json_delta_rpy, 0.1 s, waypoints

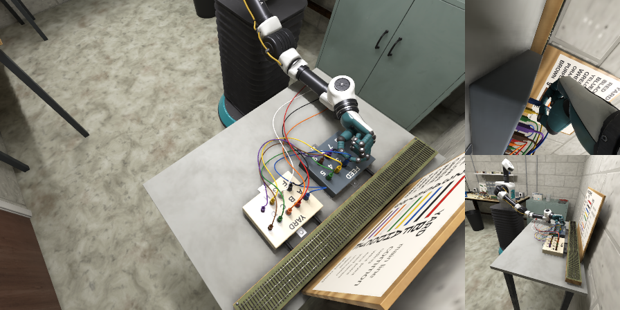R 777 -368 77, 35 -90 -25, 94 34 9, 0, tips 16 38 106, 19 53 108, 7 45 63, -10 43 56, -22 42 51. Base. Camera 829 -791 694, -40 26 -88, 62 78 -5

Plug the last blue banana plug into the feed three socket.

{"arm": {"position": {"x": -2.4, "y": -0.5, "z": -19.0}, "rotation": {"roll": 0.5, "pitch": 0.1, "yaw": 0.0}, "thumb": {"thumb_x": 3.3, "thumb_y": 13.0, "thumb_z": -8.1}, "index": {"index_x": 2.5, "index_y": -11.8, "index_z": -7.3}, "middle": {"middle_x": 0.0, "middle_y": -0.9, "middle_z": 0.9}, "ring": {"ring_x": -0.2, "ring_y": 0.2, "ring_z": -0.4}, "little": {"little_x": 0.4, "little_y": 0.0, "little_z": 0.1}}, "base": {"forward": 0.2, "left": -0.2, "turn_left": 0.0}}
